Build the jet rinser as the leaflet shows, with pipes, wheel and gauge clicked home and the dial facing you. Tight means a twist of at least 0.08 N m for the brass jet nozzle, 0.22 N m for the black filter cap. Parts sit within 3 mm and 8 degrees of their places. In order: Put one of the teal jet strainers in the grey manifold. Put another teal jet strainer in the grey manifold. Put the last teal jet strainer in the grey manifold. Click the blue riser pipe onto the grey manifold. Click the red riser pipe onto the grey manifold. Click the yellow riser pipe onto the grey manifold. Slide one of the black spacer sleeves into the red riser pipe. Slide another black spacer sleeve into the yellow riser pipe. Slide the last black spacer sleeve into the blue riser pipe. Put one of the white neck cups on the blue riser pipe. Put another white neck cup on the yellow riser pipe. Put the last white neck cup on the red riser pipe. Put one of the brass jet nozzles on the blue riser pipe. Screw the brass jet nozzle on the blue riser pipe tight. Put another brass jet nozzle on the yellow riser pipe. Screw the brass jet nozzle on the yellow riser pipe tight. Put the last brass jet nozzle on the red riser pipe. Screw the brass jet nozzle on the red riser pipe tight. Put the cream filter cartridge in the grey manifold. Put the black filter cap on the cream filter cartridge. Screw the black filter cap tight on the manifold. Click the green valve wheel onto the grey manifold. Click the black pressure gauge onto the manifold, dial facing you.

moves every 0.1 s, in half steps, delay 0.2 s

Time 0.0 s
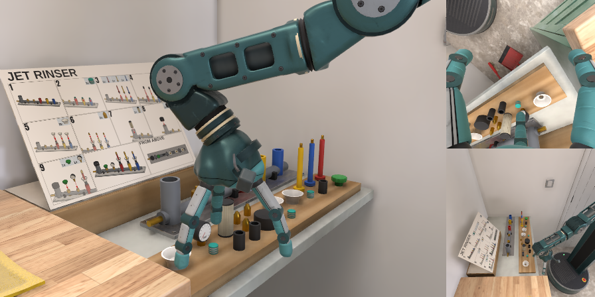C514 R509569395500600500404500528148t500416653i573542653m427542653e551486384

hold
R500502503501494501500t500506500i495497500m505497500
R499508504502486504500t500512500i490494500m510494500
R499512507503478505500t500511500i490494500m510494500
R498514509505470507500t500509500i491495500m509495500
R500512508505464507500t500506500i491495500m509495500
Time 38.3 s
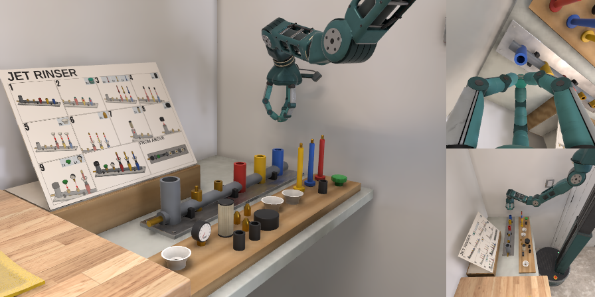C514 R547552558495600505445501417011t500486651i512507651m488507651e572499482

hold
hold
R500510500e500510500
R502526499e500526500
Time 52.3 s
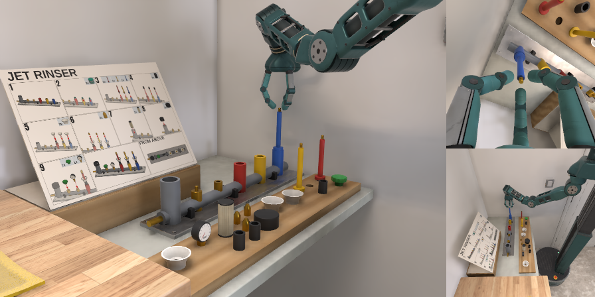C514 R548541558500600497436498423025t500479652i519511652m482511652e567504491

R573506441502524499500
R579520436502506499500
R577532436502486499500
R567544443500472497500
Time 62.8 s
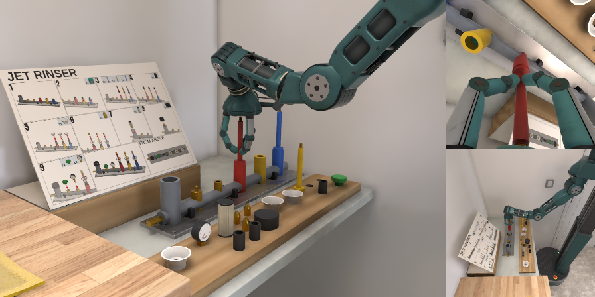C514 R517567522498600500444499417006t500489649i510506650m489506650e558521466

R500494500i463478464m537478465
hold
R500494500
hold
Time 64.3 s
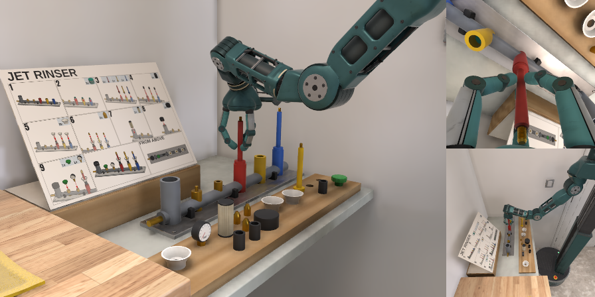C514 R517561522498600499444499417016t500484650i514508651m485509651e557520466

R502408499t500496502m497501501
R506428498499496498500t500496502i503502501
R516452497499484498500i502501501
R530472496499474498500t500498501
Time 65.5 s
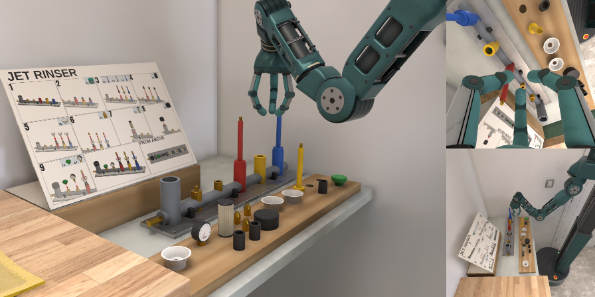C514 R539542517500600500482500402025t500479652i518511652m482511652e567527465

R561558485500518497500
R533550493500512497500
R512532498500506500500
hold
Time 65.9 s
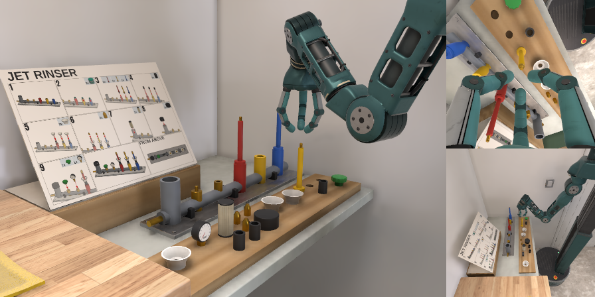C514 R555553514500600500473500404026t500479652i518511652m481511652e581536455

R500502500
hold
R500500500
R498510501
R500524503
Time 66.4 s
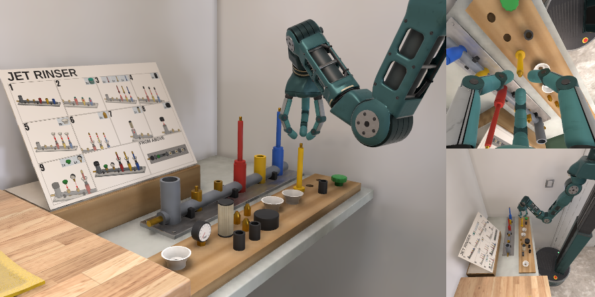C514 R556555514500600500472500404026t500479652i518511652m481511652e582536454

R501544502
R500560500
R500578500
R500584500
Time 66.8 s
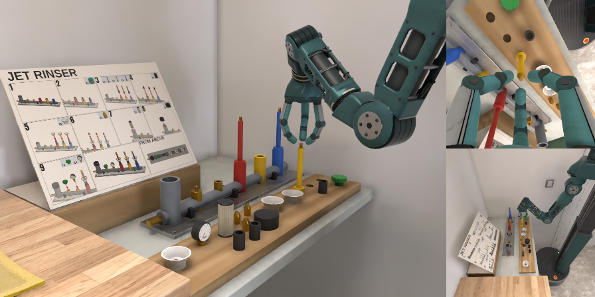C514 R556561514500600500472500404026t500479652i518511652m481511652e584537451

R500576500
R499560498
R500544500
R500530500
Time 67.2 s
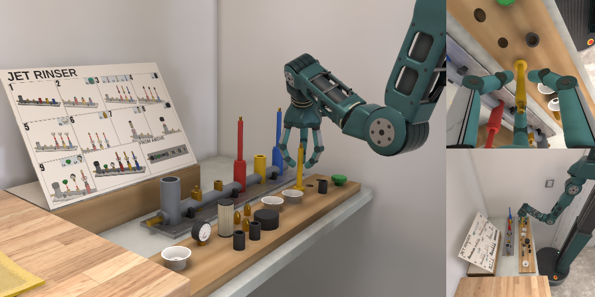C514 R555577514500600500472500404026t500479652i518511652m481511652e588539446

R500514500
hold
R500500500
hold
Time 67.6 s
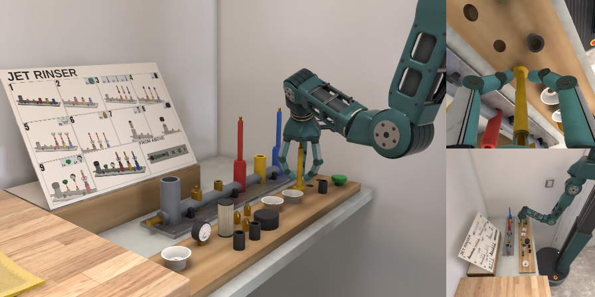C514 R555582514500600500472500404026t500479652i518511652m481511652e588539445

Rt500503500i498499500m502499500
Rt500505500i496498500m503498500
Rt500505500
Rt500505500i496498500m504498500
Rt500505500i496498500m504498500
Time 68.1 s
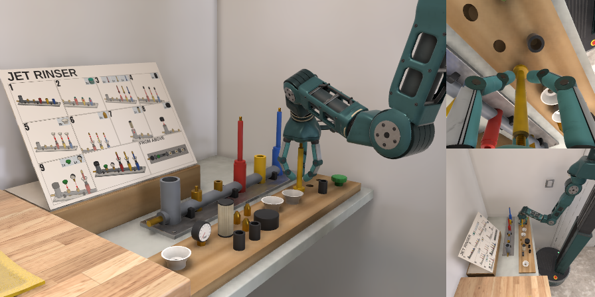C514 R555582514500600500472500404019t500483652i516509652m484509652e589539445

Rt500505500i496498500
Rt500505500i496498500m504498500
Rt500500499i496498500m499500500
Rt500513492i484491490m516491490
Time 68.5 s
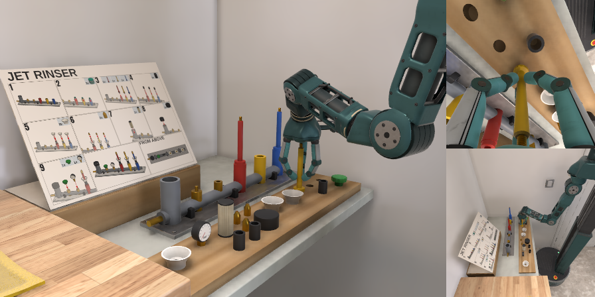C514 R555582514500600500472500404012t500488653i513507653m486508652e589539445

Rt500525483i470483475m531482476
Rt500528482i468482472m533481472
R500492500t500523486i472484477m530483477
R500482500
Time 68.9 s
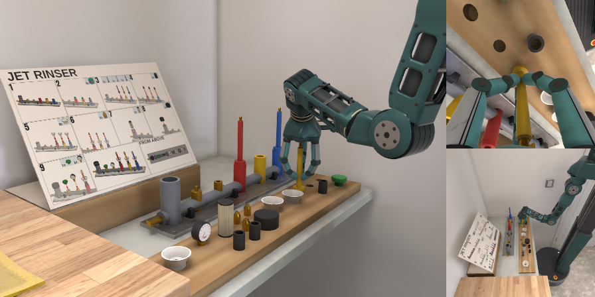C514 R555582514500600500472500404007t500490651i510506651m488507651e589539445

R500468500m530482476
R500460500
R500470500
hold
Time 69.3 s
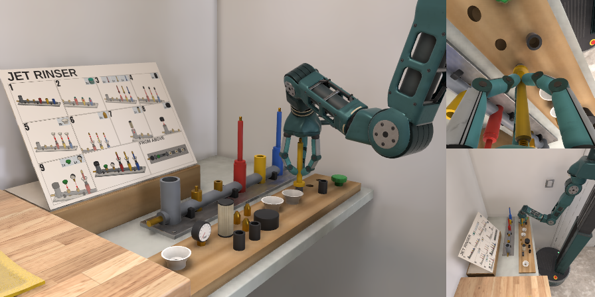C514 R556578514500600500472500404007t500490651i510506651m487507651e588539446

hold
R500500500
R498496501
R492480509
R481464521
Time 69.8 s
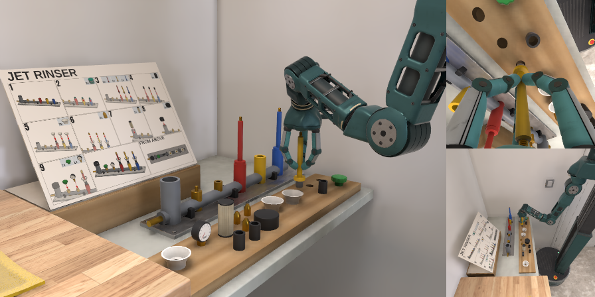C514 R555575514500600500472500404007t500490651i510506651m487507651e587539447

R465450542
R451446557
R443446566498502501500
R440452571
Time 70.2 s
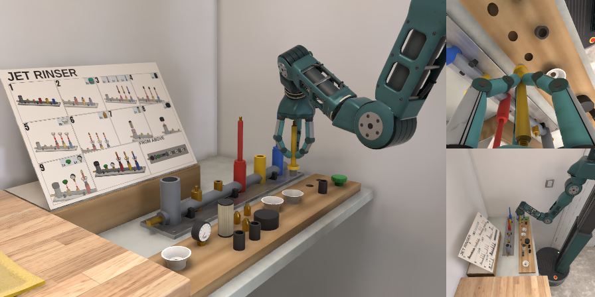C514 R551567520500600500472500404007t500490651i510506651m487507651e583537452

R440462571498500501500i472485477
R440472569498500501500t499523485i470484475m532481474
R451490554t499526482i467482471m535479469
R467506538t499529479i464481466m538478464
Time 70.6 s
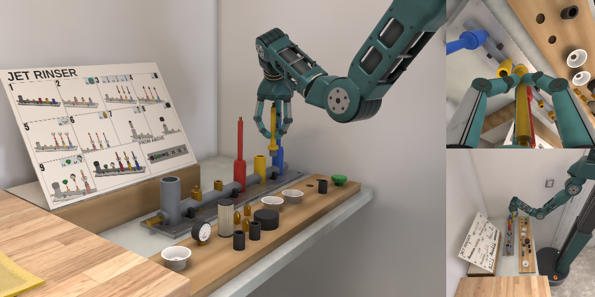C514 R537558536500600498472498404007t500490651i510506651m488507651e569524471

R484516518t499530477i463480463m539477461
R495514507t499528480i465481467m537478465
R500510500t499523485i470485475m532481473
Rt499521487i472486478m530482476
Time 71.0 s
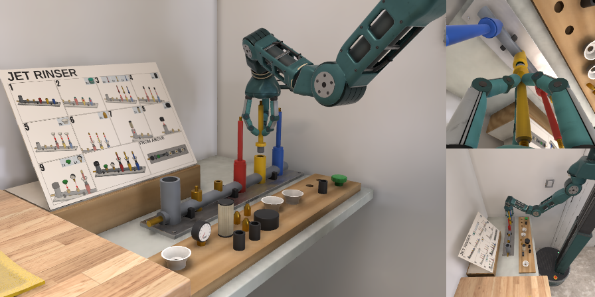C514 R532560541499600498471498404006t500491651i510506651m488507651e566520474

Rt499521487i472486478m530482476
Rt499521487i472486478m530482476
Rt499521487i471486478m530482476
R499504498t499521487i471486478
R499510498t499521487i471486478
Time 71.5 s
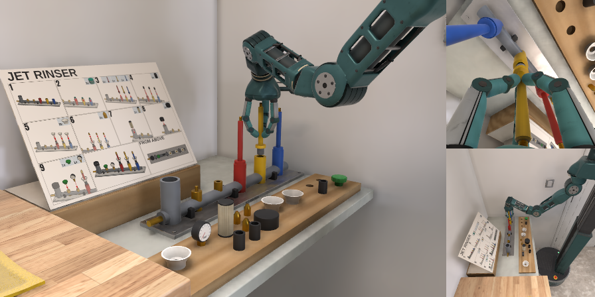C514 R532560541499600499471498404007t500490651i510506651m488507651e566520474

R499514498t499521487i471486478
R500516500t499521487i471486477m530482475
R500522500t499521487i471486477m530482475
R500528500t499521487i471486477m530482475
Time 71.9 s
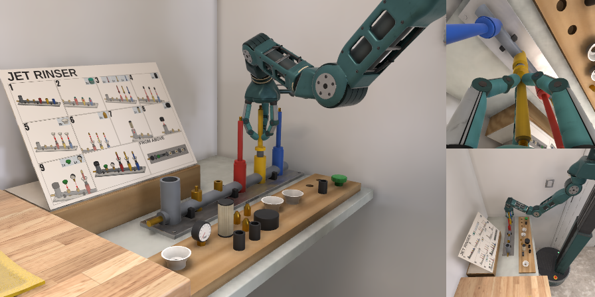C514 R532563541499600499471498404007t500490651i510506651m488507651e566521474

R500534500t499521487i471487477m530482475
R500536500t499521487i471487477m530482475
R500544497t499523486i470486476m532481474
R500558497497500500500t500527481i468481471m534480471
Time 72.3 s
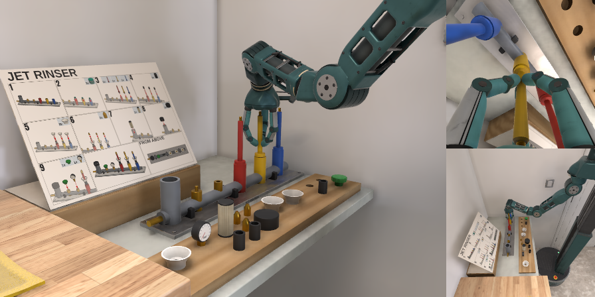C514 R532567541499600499471499404006t500490651i510506651m488507651e567521473

R500558497t500530478i465480467m537479467
R499554498t500530477i463479465m538478465
R493508511499500498500t500530478i464479466
hold
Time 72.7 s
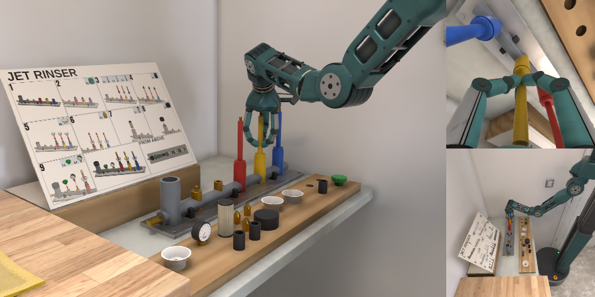C514 R532568541497600501472500404006t500492650i510506649m488507650e567521473

hold
R494510508
hold
R494510508
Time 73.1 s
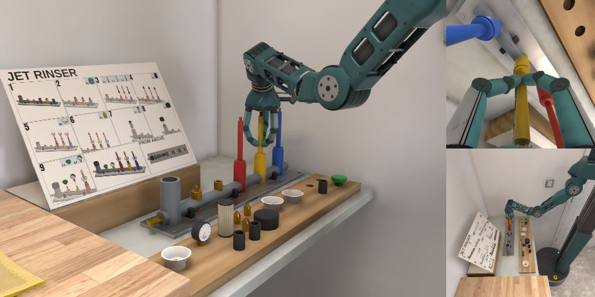C514 R532567541498600501472500404006t500492650i510506650m488507650e567522473

R495508507
hold
R495506504
R497504503
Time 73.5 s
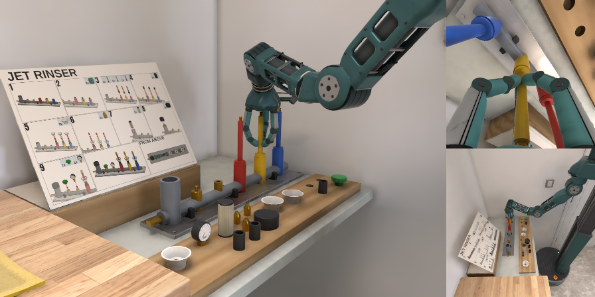C514 R532567541498600501472500404006t500492650i510506650m488507650e567522473

R497504503
R498502501
hold
R500500500
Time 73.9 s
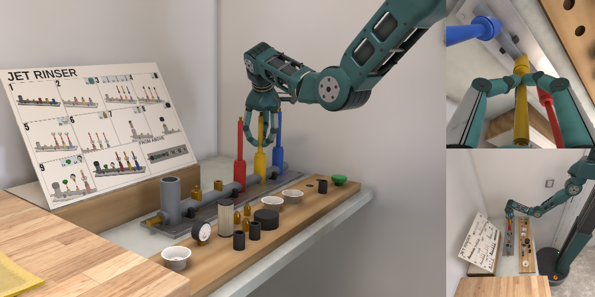C514 R532567541498600501472500404006t500491650i510506650m488507651e567522472

R500498500496500498500
R498496501t500529480i466480469m536479468
R498496501496500498500t500524485i471483477m531482476
R498494501t500525483i469482475m533481474
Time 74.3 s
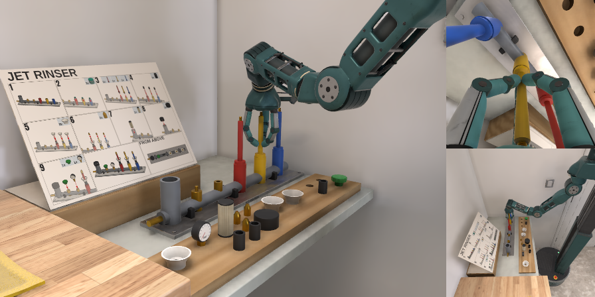C514 R532567541498600499472499404006t500491650i510506650m488507651e567522473

Rt500528480i466480470m536479469
Rt500531476i463479464m539477463
Rm539477463
Rm538477463
Rt500524484i470483475m531481475
Rt500509495i489493493m512493493
R500496500500498500500t500499500i501500500m500500501
Rt500499500m499500500
